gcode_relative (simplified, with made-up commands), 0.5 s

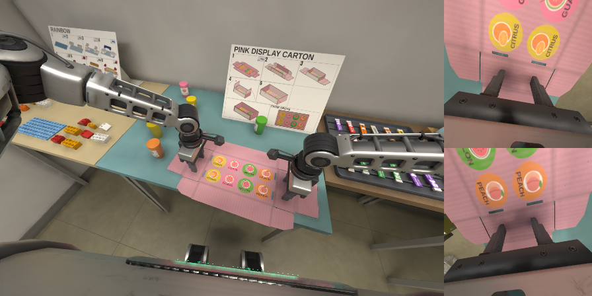R 330 -183 15, 0 0 -100, 98 -22 0, 53. L 399 128 15, 0 0 -100, -97 22 -1, 54. Base. Head 6 52. Camera 114 8 480, 61 6 -79, 10 -99 0

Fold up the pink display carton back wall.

T1 G91 G1 X25.3 Y7.5 Z26.1 A0.4 B1.2 C0.2 S54.0
T2 G91 G1 X-7.3 Y-14.7 Z25.4 A-1.0 B-4.6 C-0.1 S34.9
